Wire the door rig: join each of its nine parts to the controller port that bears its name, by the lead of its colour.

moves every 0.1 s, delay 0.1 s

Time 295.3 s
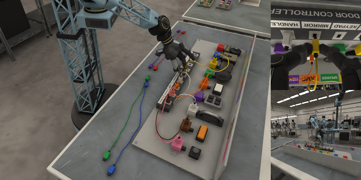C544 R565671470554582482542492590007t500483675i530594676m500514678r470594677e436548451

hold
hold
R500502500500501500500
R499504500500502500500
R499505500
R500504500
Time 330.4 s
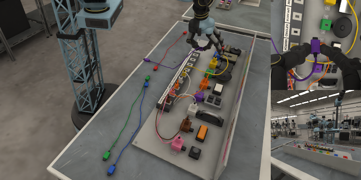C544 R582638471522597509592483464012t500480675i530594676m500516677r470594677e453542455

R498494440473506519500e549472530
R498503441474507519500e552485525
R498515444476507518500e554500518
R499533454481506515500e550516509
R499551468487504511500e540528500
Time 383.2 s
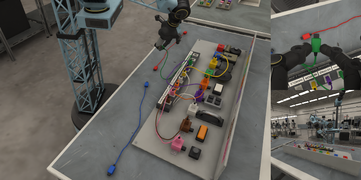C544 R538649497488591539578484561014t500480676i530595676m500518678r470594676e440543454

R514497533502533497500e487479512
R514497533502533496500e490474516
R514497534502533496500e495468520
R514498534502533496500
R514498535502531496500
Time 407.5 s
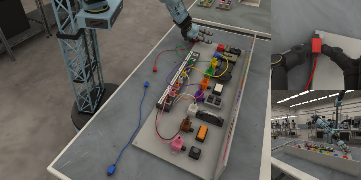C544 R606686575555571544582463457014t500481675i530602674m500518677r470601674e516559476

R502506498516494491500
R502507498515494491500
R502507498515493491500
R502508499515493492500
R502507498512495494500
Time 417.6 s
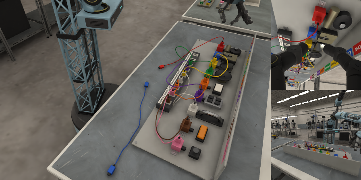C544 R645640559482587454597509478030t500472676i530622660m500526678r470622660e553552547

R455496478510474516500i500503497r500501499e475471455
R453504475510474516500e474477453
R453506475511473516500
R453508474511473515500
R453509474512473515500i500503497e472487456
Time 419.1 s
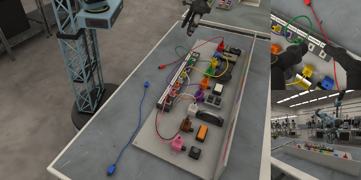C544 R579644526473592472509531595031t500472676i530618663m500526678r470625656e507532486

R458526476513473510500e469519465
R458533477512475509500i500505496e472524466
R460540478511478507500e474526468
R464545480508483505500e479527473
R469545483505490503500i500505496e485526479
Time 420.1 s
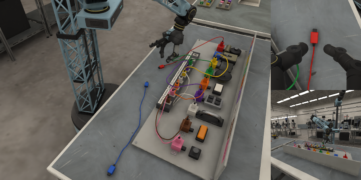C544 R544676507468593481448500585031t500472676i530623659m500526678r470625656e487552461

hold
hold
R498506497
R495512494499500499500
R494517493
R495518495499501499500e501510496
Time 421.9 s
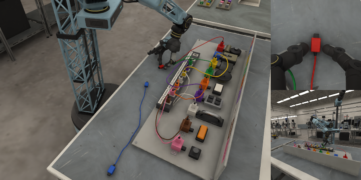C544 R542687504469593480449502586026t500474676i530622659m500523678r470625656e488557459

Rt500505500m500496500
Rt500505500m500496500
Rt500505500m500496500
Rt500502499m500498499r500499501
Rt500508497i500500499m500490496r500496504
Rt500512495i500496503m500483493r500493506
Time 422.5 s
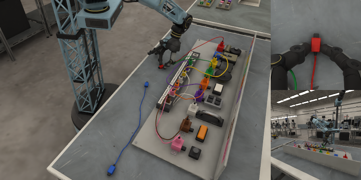C544 R542687504469593479449502586017t500478676i530622659m500519678r470625657e488557459

Rt500514495i500493506m500481493r500492507
Ri500493505r500490508
Ri500495504r500492506
Ri500496503m500482493r500493505
Ri500494504
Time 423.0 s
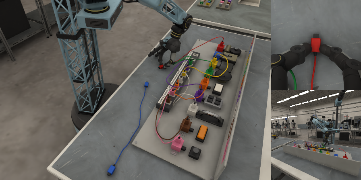C544 R542687504469593479449502586014t500479675i530612668m500517677r470613666e488557459

Ri500496502r500496503
hold
Ri500498501
Rt500511496i500501500m500485494r500501499
R500499500t500503498i500508495m500495497r500505496
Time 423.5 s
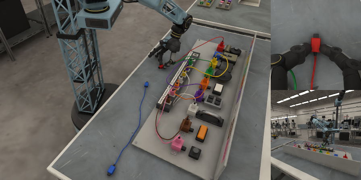C544 R542687504469593480449502586014t500479675i530606671m500517677r470610669e488557459

Rt500494500i500512491m500507500r500513490
R500499500t500490501m500511501r500510492
Rt500490501i500508494m500512501r500510492
Rm500507501
Rt500497500
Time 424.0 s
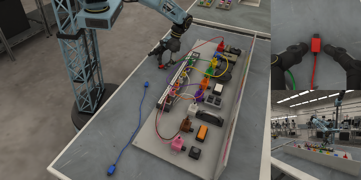C544 R542687504469593480449502586030t500472676i530614666m500526678r470621660e488557459

Ri500505496
Ri500505496m500499500
R500496500i500505496
R500489500i500505496
R503481502e496489503
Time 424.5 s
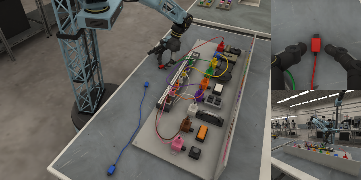C544 R542686504469593480449502586035t500470676i530621660m500528678r470624657e488557459

R507473504e497486505
R510475505i500502498e500487506
R510482506e504491506
R507492505
hold
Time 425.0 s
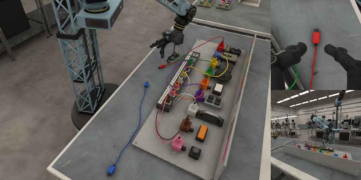C544 R545675506469593480449502586035t500470676i530623659m500528678r470624657e487551461

hold
hold
hold
R500496505t500502500i500502498m500498500
R499493511t500503499i500501499m500495499
R498499518t500502500i500502498m500499500
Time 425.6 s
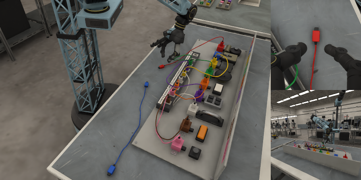C544 R546674507469593480449501586035t500470676i530623659m500528678r470624657e488550462

R497510520t500504499i500502498m500495499e513508503
R499523513t500501500i500504497m500501500e516518500
R500530505e514521498
R500526501500499500500i500503497e511519498
R500517500t500499500i500501499
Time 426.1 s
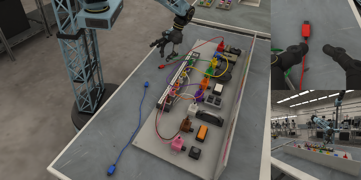C544 R545681514468593479449502586029t500473675i530624658m500525678r470624657e494554463

R501507497
R503502494
R506500489
R507500486
R502501485
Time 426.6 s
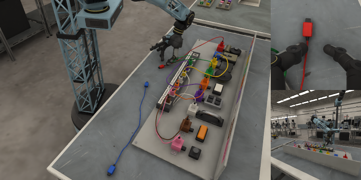C544 R546686512469593479448502586030t500472675i530625657m500526678r470624657e495558462

R496501486e489500494
R491501489e489502494
R488502492
R489502494
R491502496
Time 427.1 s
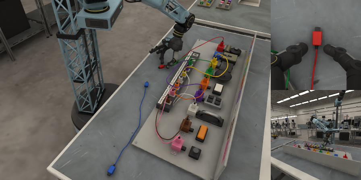C544 R544686505469593479448502586031t500472675i530625657m500526678r470624657e490558460

R494502498
R497503500
hold
Rm500501501
hold
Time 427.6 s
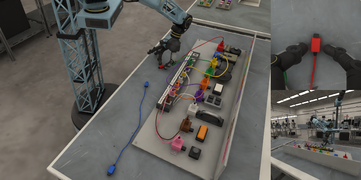C544 R542687504469593479448502586030t500472675i530625657m500525677r470624657e488557459

hold
Rt500503501m500498501
Rt500504501m500496501
Rt500504500
Rt500506500m500495500
Rt500506500m500494500
hold
Rt500506500m500495500
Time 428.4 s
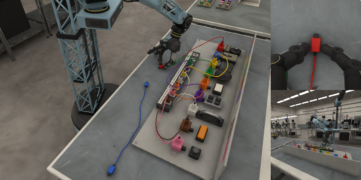C544 R542687504469593479448502586021t500476676i530625657m500520678r470624657e488557459

Rt500502499m500499499
Rt500507498i500497502m500491497r500499501
Rt500511496i500493506m500484494r500495504
Rt500514495i500493506m500479492r500492507
Ri500492506r500492506
Ri500492506r500492506
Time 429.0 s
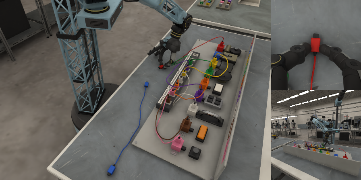C544 R542687504469593479448502586014t500479676i530619662m500516678r470619662e489557459

Ri500492506r500492506
Ri500492505r500492505
Ri500492505r500492505
Ri500492505r500492505
Ri500492505r500492505
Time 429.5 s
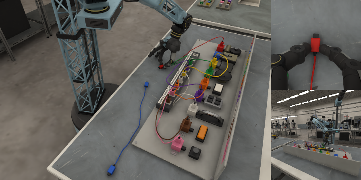C544 R542687504469593479448502586014t500479676i530607670m500516678r470610669e489557459

Ri500492505r500492505
R499497500
R500487501
R503472507500501500500i500499500r500494503e496482506
R508457517501503501500t500510497m500487495r500496502e498478509
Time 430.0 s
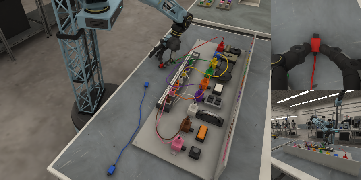C544 R541685504469593480448501586014t500479676i530598675m500516678r470603673e488555459

R513456525502509502500t500508497i500499500m500489496r500496502e504480511
R517464530503519502500t500510497i500498501m500487495r500496502e509489510
R518477529504527502500t500511496i500497501m500485494e509498505
R515486524504531502500t500512495m500483493e505502501
R512491520504532501500t500514495m500481492r500498500e499503498
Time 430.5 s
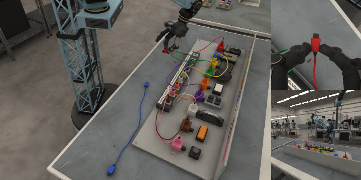C544 R548666518463593494475497597014t500479676i530595676m500517678r470597676e489548464

R511494519504533500500e494503495
R510495518504533500500t500513495r500498500e491502494
R510496518504532499500e489501494
R509497518504532499500
R509497518504533498500
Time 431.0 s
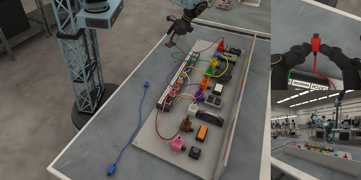C544 R553663527466592517526491596014t500479676i530595676m500517678r470594676e487548462

R509498518504533498500
R508498518504533498500e481492496
R508497519503532497500e481489498
R508496519503532497500
R508496520503533497500
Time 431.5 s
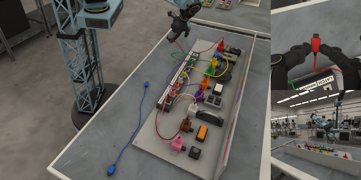C544 R559661538487592538577485562014t500479676i530595676m500517678r470594676e479543461

R508497520503533496500
R507497520502533496500
R507497520502532496500
R507497520502531496500e503459533
R506497518502528496500
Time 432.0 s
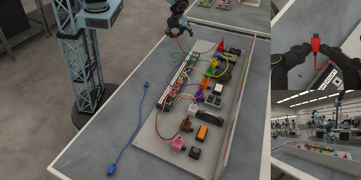C544 R564660548515590541597479510014t500479676i530595676m500517678r470594676e476527471

R505498517502525497500
R506498517502520497500
R508499516501515497500
R508499514501512497500
R507499514501511497500
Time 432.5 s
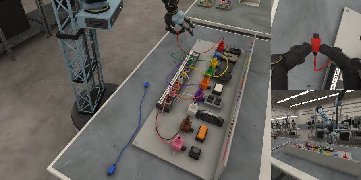C544 R568659556534588534593474473014t500479676i530595676m500517678r470594676e483508493

R508499515501511497500
R512501517500508496500
R519505520500505495500e527495537
R524507522501503495500e529504526
R527511520501503495500e531510518
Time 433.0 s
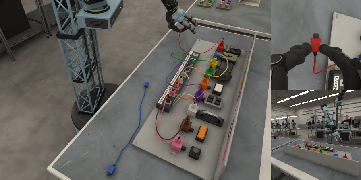C544 R575660565544584530586469460014t500479676i530595676m500517678r470594676e494500514

R534519516500503495500e540518515
R542529511499502495500
R544534503
R539533496500501498500
R528525493500501499500
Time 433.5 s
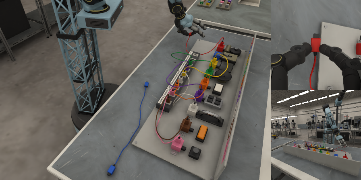C544 R594673571551581529583464457014t500479676i530595676m500517678r470594676e514511520

R518517494
R509509496
Rt500509497i500499500m500486495
Rt500506498m500491497r500500501
hold
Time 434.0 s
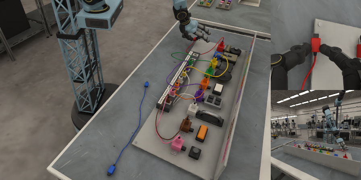C544 R601679569551581529582463457014t500479676i530594676m500517678r470594676e522520517

Ri500501500
R502502503r500500499
R506504507501500500500
R508507509501500499500
R509509508501500499500
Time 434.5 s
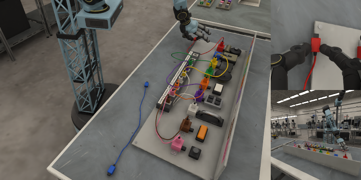C544 R602680571552581529582463456015t500479676i530595676m500517678r470594676e524521518

R506508505
R504506501
R502505499
R501505499501500500500
R501505499505498498500e499515476
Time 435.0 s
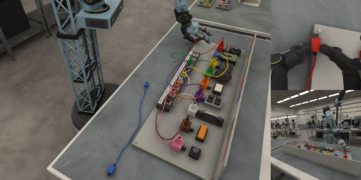C544 R605684572552580530582463456015t500479676i530595676m500517678r470595676e527525519

R501504498509496495500t500507498m500489496e493526454
R500505497512495493500t500508497m500487495e488538438
R501505497514494492500t500510497m500485494r500500501e483548430
R501505498515493492500t500511496m500482493e479556428
R501506498515493492500t500512496m500481492e476560431
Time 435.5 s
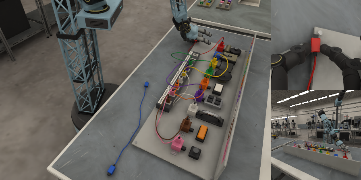C544 R605685572556570544582463456015t500479676i530595676m500517678r470595676e524538498

R501506498514494493500t500513495m500480491e474563437
R501506498513495493500e472565444
R502506498512495494500e474560455
R502506498511495494500e480552468
R503506498510496494500e491536483
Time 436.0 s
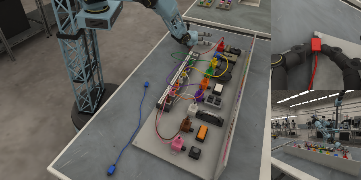C544 R606686572557549566582463456014t500480675i530595676m500518678r470595676e512566470

R502506499507497496500
hold
R501504500
hold
Rt500513495i500501499m500476489r500501499
R500496500498499499500t500524489i500504498m500461478r500504498
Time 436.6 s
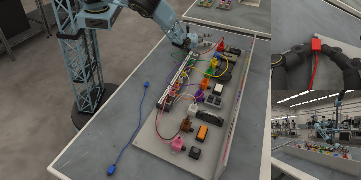C544 R606687572557541571582463456014t500480675i530595676m500518678r470595676e509575465

R499485501496497498500t500536480m500446461
R498468502492495496500i500501500m500447462r500501500e491469503
R497455503488493495500t500531484i500495502m500453470r500495502e488454507
R498451500484493495500t500525488i500491504m500459477r500491504e485445511
R500453497480494496500t500520492i500491504m500466483e483446512
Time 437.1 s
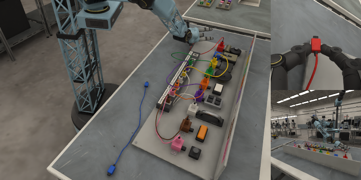C544 R605679572555544571582457463012t500481675i530598675m500517677r470598675e506563467

R500457493476496497500t500516493i500496502m500471486e480446514
R497462484472498500500i500501500r500500499e480446518
R493469479470501503500t500519492i500503498m500468484r500503499e482448522
R493475475471504504500t500523490i500504498m500463480r500504498e486449528
R492480473473506505500t500527488m500458476
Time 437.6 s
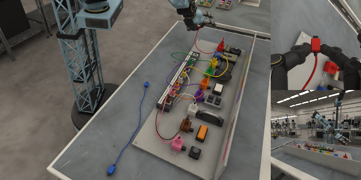C544 R604657567552568552582444490013t500480675i530590678m500517678r470590678e496536475

R491484471474509506500t500530485m500454471r500502499
R489485467474512508500t500534482i500502499m500450466e498451550
R487484461474514509500t500537479m500446461e500459548
R486484456476517511500e503468543
R486485453478520513500e507478536
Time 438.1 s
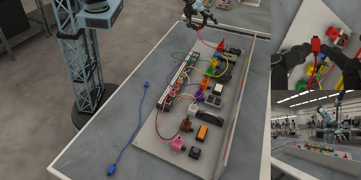C544 R598647549547588502588453503012t500481675i530594676m500516677r470594676e493511496

R486489451480522515500t500536480e513490528
R487493449483524516500e519501518
R486500447487525517500e524511507
R488513450490523517500e530522497
R490534459494518516500e538535489
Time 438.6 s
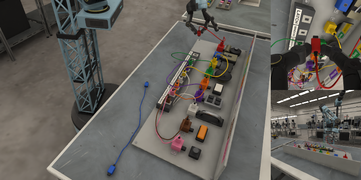C544 R590642523516591462594474479012t500481675i530595676m500517677r470594676e499507507

R494549470497512514500e540542486
R497554483499506511500e537543487
R499547492500502507500e529536490
R499534497500501504500e520526494
R500520499500500502500
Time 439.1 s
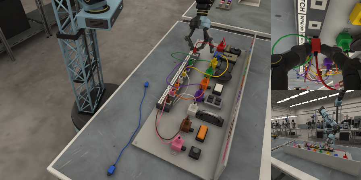C544 R587663509488589457592494462012t500481675i530595676m500517677r470594676e515525501

R500509500t500534481i500499501m500448463
Rt500530485i500496502m500453470r500497501
Rt500525489i500491503m500459477r500492503
Rt500520492i500493503m500466482
Rt500516494i500498501m500471486r500497501
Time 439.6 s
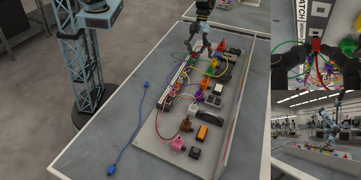C544 R587668509487589457593496462013t500481675i530591678m500517677r470592677e519529500

R500500500500501500500i500503499r500503499
R500501500499502501500t500517493i500505498r500505498
R501503501497503501500
R501504502495504502500i500504499r500504499
R501503502494504502500
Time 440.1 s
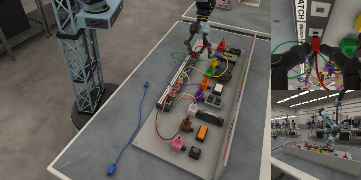C544 R587669509485588456592496460013t500480676i530592678m500517678r470591677e520530501

R501503502495504502500
R501503501496503502500
R500503500497502501500
hold
hold
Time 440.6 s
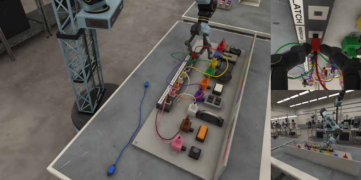C544 R587670509479584450589495455013t500480676i530594677m500517678r470594677e526533506

R500501500500500501500
R501503500500500502500
R501504500500500502500
R500504500
R499504500
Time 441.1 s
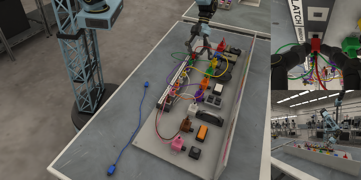C544 R587671509478583450589497455013t500480676i530594677m500517678r470594677e527534506

R500504500
Rt500521491i500501499m500466482r500500499
Rt500525489m500461478
Rt500529486i500500499m500456473
Rt500532483m500452468
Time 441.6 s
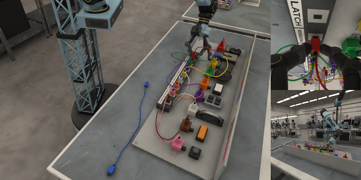C544 R587672509477583449589497455013t500480676i530595676m500516677r470594676e528535506

R499503499t500537479m500446460
R499505499m500446461
R499507499t500536480
R499509499
R499510499e502508495
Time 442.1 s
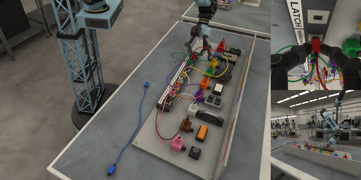C544 R587673509477583449589497455012t500481675i530594676m500517677r470594676e528535506

R499511499e502508494
R499510499t500536479m500447462e502507496
R500508499e502504498
Re502504499
R500505499
R500502500
